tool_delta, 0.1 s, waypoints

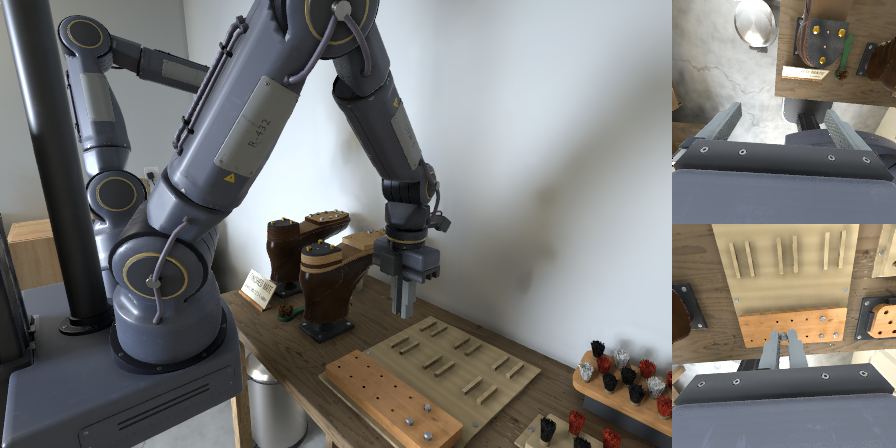R 117 312 564, 0 100 0, 62 0 -78, 10. L -270 133 977, 0 100 0, 63 0 -78, 110. Base. Camera 473, 0 27 96, 100 0 0

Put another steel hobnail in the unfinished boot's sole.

R534439469500501499490 L500500500500500500500 B500500500
